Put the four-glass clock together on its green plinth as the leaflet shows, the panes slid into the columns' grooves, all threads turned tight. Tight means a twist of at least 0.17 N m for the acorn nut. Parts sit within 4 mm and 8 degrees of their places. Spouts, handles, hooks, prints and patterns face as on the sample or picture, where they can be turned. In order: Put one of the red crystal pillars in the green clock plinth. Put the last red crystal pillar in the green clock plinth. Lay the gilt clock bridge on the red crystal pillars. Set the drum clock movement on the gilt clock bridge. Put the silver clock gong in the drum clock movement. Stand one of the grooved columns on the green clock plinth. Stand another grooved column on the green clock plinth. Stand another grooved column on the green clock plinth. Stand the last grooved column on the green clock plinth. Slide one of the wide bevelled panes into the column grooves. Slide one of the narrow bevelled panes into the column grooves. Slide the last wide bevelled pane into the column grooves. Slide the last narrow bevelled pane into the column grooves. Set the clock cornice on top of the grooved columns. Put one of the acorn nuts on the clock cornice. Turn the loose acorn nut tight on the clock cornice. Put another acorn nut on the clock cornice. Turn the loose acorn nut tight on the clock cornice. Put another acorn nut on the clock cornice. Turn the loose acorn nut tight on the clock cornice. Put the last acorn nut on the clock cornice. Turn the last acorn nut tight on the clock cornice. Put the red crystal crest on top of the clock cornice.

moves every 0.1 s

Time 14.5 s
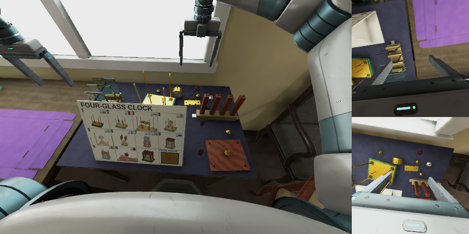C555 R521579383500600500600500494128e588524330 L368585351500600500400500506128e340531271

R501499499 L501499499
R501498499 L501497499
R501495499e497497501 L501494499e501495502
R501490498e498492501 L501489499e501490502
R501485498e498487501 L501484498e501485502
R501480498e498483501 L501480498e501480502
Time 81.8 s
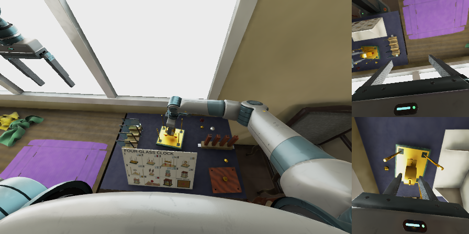C555 R488677349487599503480500402058e578600323 L368585351500600500400500506128e340531271

R502450500
R506451500
R514458502
R524466505499500499500
R536476507
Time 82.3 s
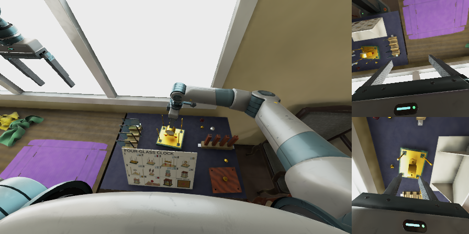C555 R494658351487599503480500402058e584589327 L368585351500600500400500506128e340531271

R547483510499500498500
R555493512499500497500
R558503513
R556515512499500497500
R553525511
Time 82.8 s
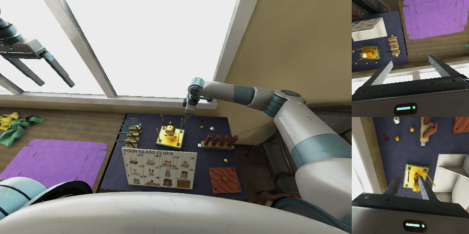C555 R517659357491600501480500402058e600585323 L368585351500600500400500506128e340531271

R550531511500500497500
R550534511
R550536511500500497500
R551536511
R551536511500500498500
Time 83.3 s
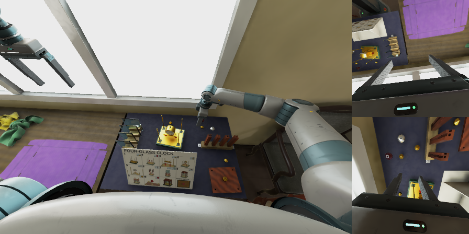C555 R539674362494600501480500402058e611589315 L368585351500600500400500506128e340531271

R551536511500500498500
R551536511500500497500
R550536511
R550535512500500497500
R550535511
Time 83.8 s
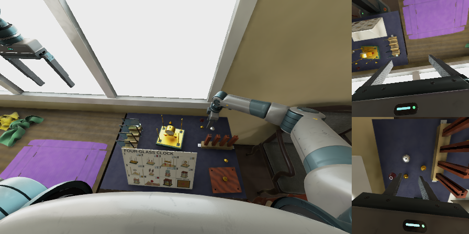C555 R561691368498600500480499402058e617593309 L368585351500600500400500506128e340531271

R545533510500500498500
R536531507
R525526505501500498500
R513521502
R505515500
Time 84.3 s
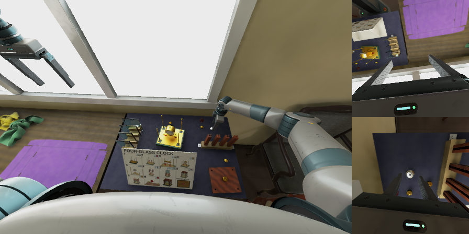C555 R574704371500600500480500402058e616598307 L367585351500600500400500506128e340531271

hold
hold
R501500499
hold
hold
R500507500
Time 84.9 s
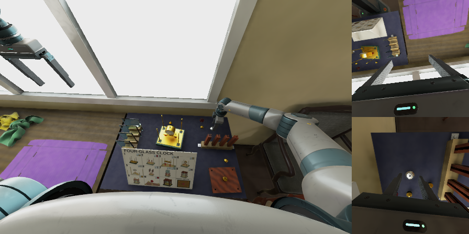C555 R574705371500600500480500402058e615599307 L368585351500600500400500506128e340531271

R500515500
R500519499
R500518499
R500514499
R501511499
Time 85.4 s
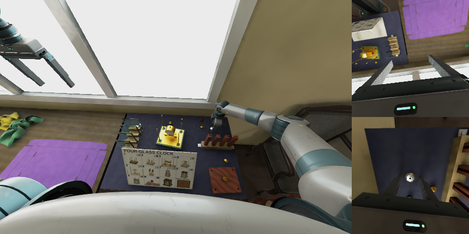C555 R574713371500600500480500402058e612603307 L368585351500600500400500506128e340531271

hold
hold
hold
hold
R500499499500500501460
R501499499500500501460
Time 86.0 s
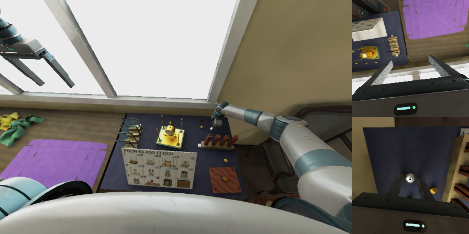C555 R574714371500600500480500402034e611604307 L368585351500600500400500506128e340531271

R501499499500501500460
R501500499500501500490
R500500499500500500490
R500500499500500500490
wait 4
R501493499
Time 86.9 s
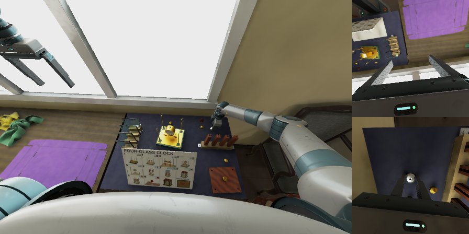C555 R574714372500600500479500402034e611604307 L368585351500600500400500506128e340531271

R499486498
R492476497
R482470494
R470463491
R462459489
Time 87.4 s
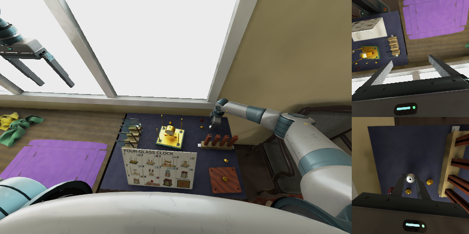C555 R568704370500600500479500402034e614600308 L368585351500600500400500506128e340531271

R457456488
R456455488
R456454487e491483516
R456454487e488482518
R456454487
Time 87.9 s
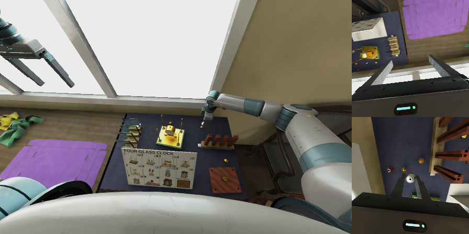C555 R548684365500600501479501402034e612592313 L368585351500600500400500506128e340531271

R456455488
R456455488
R456455488
R457456487
R458458488
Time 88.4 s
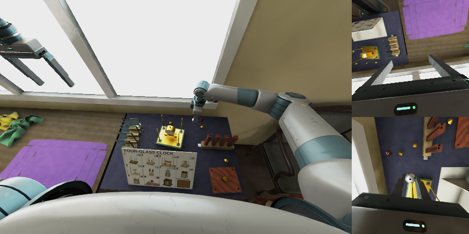C555 R528664360500600500479500402034e604585321 L368585351500600500400500506128e340531271

R456467487
R452478486
R446489485
R443497485
R443506485
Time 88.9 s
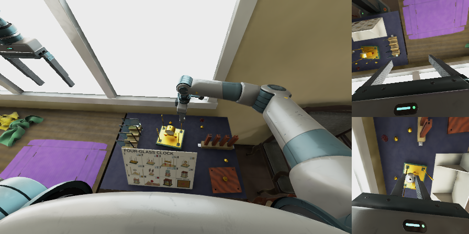C555 R506655354500600500479500402034e587583328 L368585351500600500400500506128e340531271

R448514485
R460519488
R474522491
R487520495
R496516498
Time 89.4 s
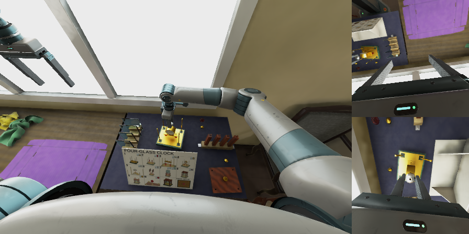C555 R489663349500600500479500402034e572589329 L368585351500600500400500506128e341531271

R500509499
hold
hold
hold
R501499499
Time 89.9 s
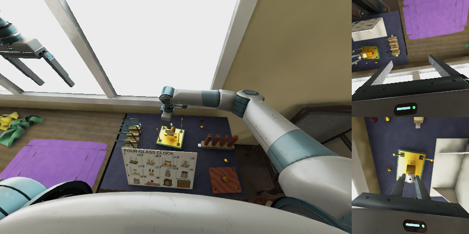C555 R489666349500600500479500402034e571590329 L368585351500600500400500506128e340531271

hold
hold
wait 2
R501500499
R502502499
R502504499
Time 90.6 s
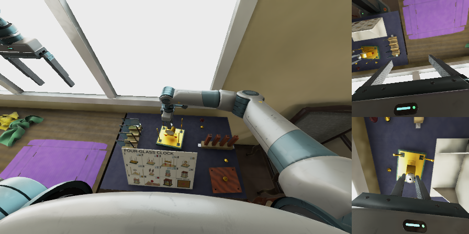C555 R489667349500600500479500402034e571591329 L368585351500600500400500506128e340531271

R502505499
R501505499
R501505499
R501505499
R501505499
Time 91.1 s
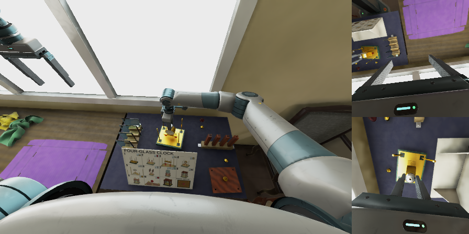C555 R489669349500600500479500402034e571592328 L368585351500600500400500506128e340531271

R501505499
R501505498
R501505498
R501505498
R501504499
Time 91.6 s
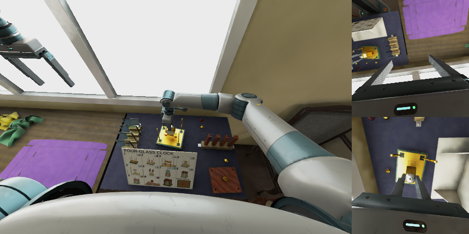C555 R489672349500600500479500402034e571593327 L368585351500600500400500506128e340531271

hold
hold
hold
R501499499
hold
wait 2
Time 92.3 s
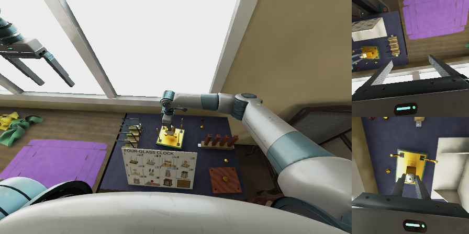C555 R489672349500600500479500402034e571593327 L368585351500600500400500506128e340531271

R501499499500500500518
hold
hold
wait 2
R501491499
R501481499
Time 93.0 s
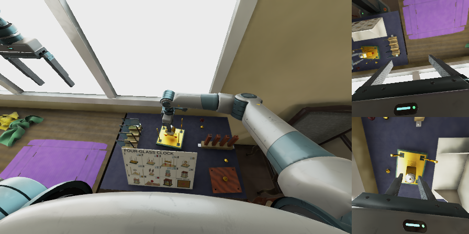C555 R489671349500600500479500402052e571593327 L368585351500600500400500506128e340531271

R507472497
R515468495500499500500
R524468494500498500500
R530469492500497500500
R540477490500497500500
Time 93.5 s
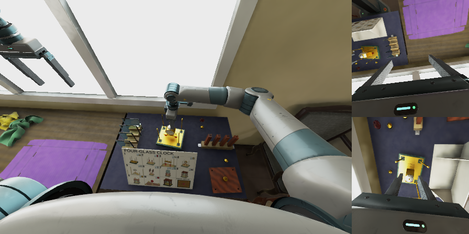C555 R496659348500600500481500402052e579586329 L368585351500600500400500506128e340531271

R548486488500497500500
R555495486499496500500
R558499485499496500500
R559502485500496500500
R559503485500496500500
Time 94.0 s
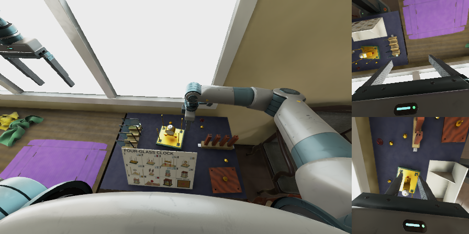C555 R519656343500600500487500401052e602583322 L368585351500600500400500506128e340531271

R559503485500496500500
R559503484499496499500
R558505485499496499500
R555508486499496500500
R545513488500497500500
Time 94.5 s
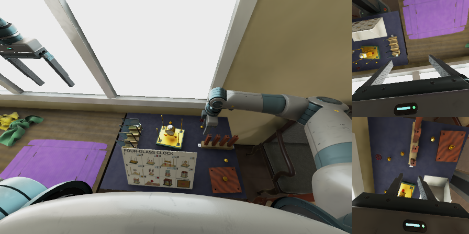C555 R545658337500600500493500400052e625581309 L368585351500600500400500506128e340531271

R533518491500498500500
R519520494
R509518497
R502512499
hold
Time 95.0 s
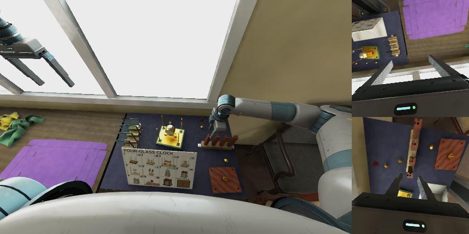C555 R553666335500600500495500400052e631584302 L368585351500600500400500506128e340531271

hold
R501499499
hold
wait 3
R500499500
hold
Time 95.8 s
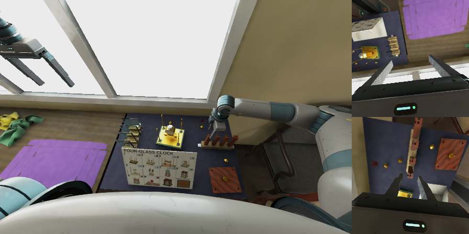C555 R553666335500600500495500400052e631584302 L368585351500600500400500506128e340531271

hold
hold
R501511499500499500490
R500522499
R500530499
R501530499e494513499
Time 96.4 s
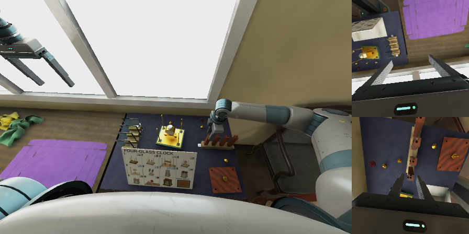C555 R553674335500600499496499400042e629587302 L368585351500600500400500506128e340531271

R501525499e495510500
R501517499
R501509498
R501504499
hold
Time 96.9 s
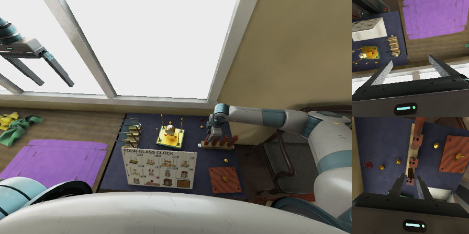C555 R553680335500600500496500400042e628590302 L368585351500600500400500506128e340531271

hold
hold
R500499499500500500460
R500499499500500500460
R501499499500500500460
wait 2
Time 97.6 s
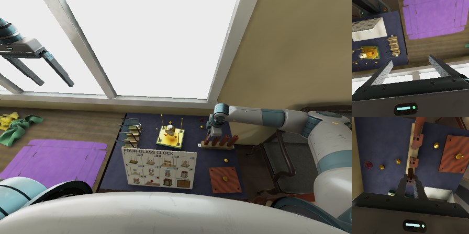C555 R553680335500600500496500400022e628590302 L368585351500600500400500506128e340531271

hold
R501492499
R500484499
R500473499
R499466499
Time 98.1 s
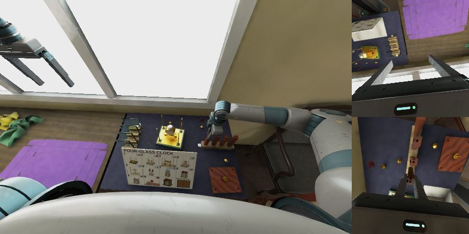C555 R553674335500600500496500400022e629588302 L368585351500600500400500506128e340531271

R491464500
R481465502500501500500
R468465504500502500500
R459463506500503500500
R453461509
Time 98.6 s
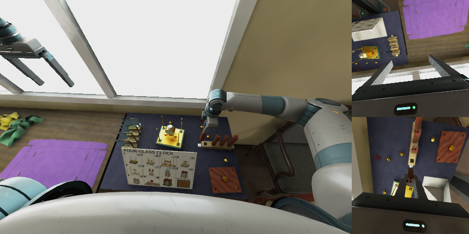C555 R540658337500600500493500400022e623583310 L368585351500600500400500506128e340531271

R452460509500503500500e460484534
R451459510500503500500
R451459509500503500500
R452459508500503500500
R451458508
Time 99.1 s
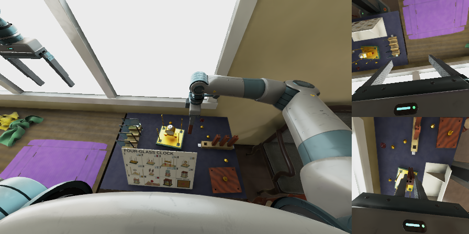C555 R518640342500600500489500401022e604575324 L368585351500600500400500506128e340531271

R451459507501503501500
R451459505
R451459503500503501500
R451460501500503500500
R451465498500503500500
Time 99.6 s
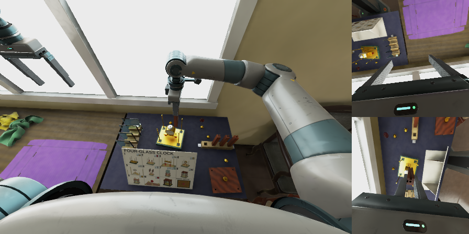C555 R496622344500600500484500401022e582566333 L368585351500600500400500506128e340531271

R452473494501503500500
R451486491501503501500
R452499487
R461512487500502501500
R473519490
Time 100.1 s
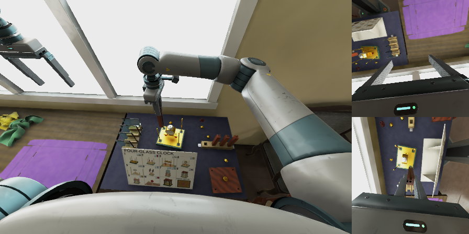C555 R476620340500600500481500402022e561562336 L368585351500600500400500506128e341531271

R487520494
R496516497
R500509498
hold
hold
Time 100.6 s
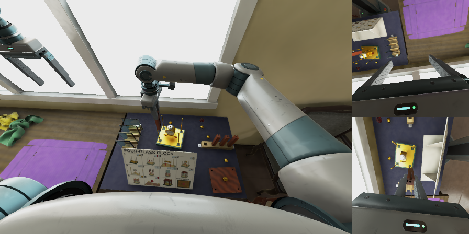C555 R473625339500600500480500402022e558566336 L368585351500600500400500506128e340531271

hold
hold
hold
R502499499
hold
hold
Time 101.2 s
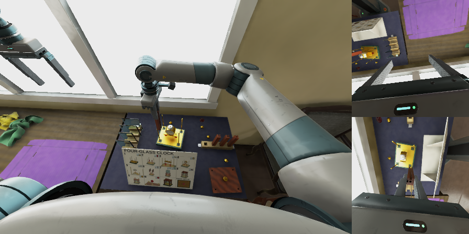C555 R473625339500600500480500402022e558566336 L368585351500600500400500506128e340531271

hold
hold
R499499499
R497499500
R496499500
R496499500
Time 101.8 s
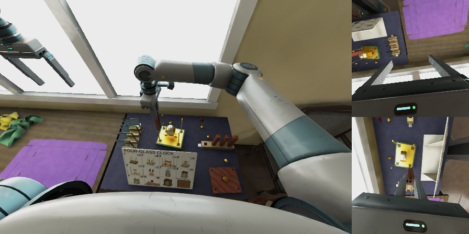C555 R472626339500600500480500402022e557566336 L368585351500600500400500506128e340531271

R496499500
R496499500500501500500
R496499500
R496499500
R498500500
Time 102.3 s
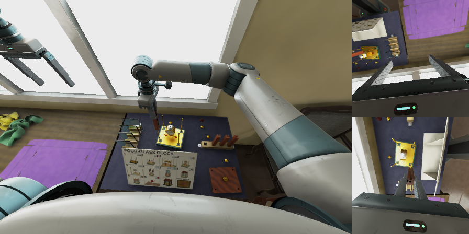C555 R470626340500600500479500402022e555566336 L368585351500600500400500506128e340531271

R499501499
R501503499
R501504498
R501504498
R501504498
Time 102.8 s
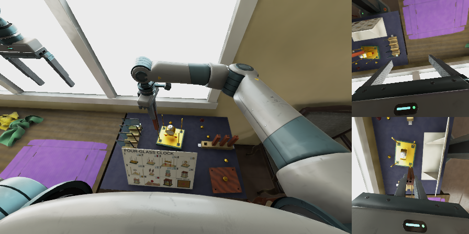C555 R469627340500600500479500402022e554567336 L368585351500600500400500506128e340531271

R501505499
R501505499
hold
hold
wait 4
R502499498
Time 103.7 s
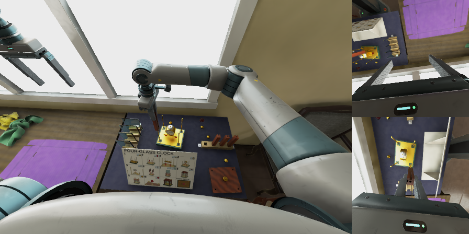C555 R469629340500600500479500402022e554568335 L368585351500600500400500506128e340531271

hold
hold
hold
R501511498500500499500
R501523498
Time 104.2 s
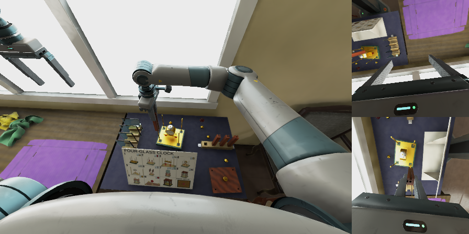C555 R469631340500600500479500402022e555569335 L368585351500600500400500506128e340531271

R501535498
R502539499
R502541499
R502542499
R502542499
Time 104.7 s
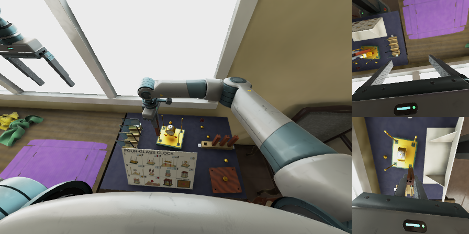C555 R469650340500600500479500402022e555579333 L368585351500600500400500506128e340531271

R502542499
R502542498
R502541499
R502537499
R502532499
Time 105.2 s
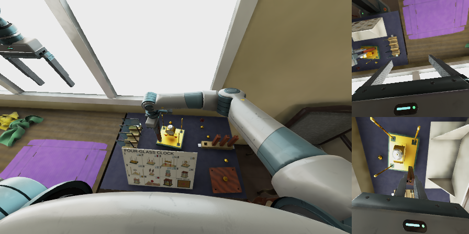C555 R469668340500600500479500402022e554589330 L368585351500600500400500506128e341531271

R502523499
R502515499
R502507499
hold
hold
R501499499
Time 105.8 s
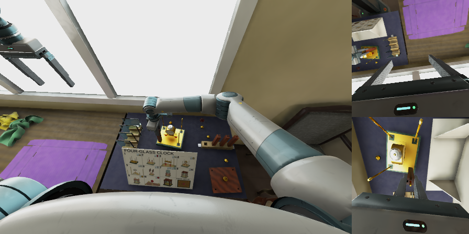C555 R469673340500600500480500402022e553592328 L368585351500600500400500506128e340531271

hold
hold
hold
R501499499500500500520
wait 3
R501498499
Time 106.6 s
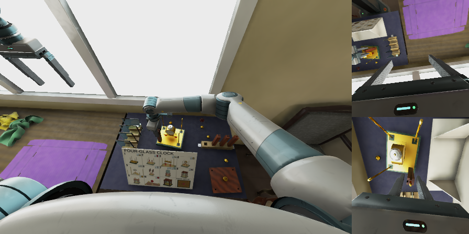C555 R469674340500600500480500402042e553592328 L368585351500600500400500506128e340531271

R501489499
R502478499
R503466499
R505460498
R512462497500499500500
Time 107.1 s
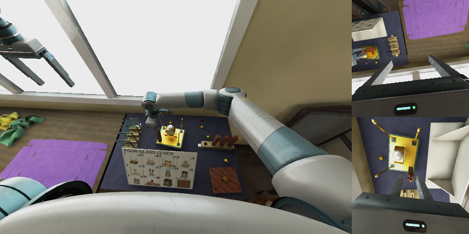C555 R470664340500600500479500402042e555587330 L368585351500600500400500506128e340531271

R522468497
R538479496500499500500
R550488496500498500500
R559495495
R562499495499497500500
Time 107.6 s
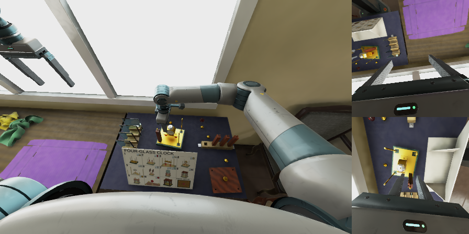C555 R486655339500600501482501402042e572582332 L368585351500600500400500506128e341531271

R563501494
R563501494500497499500
R562501494500497499500
R562501495
R563502495499498500500
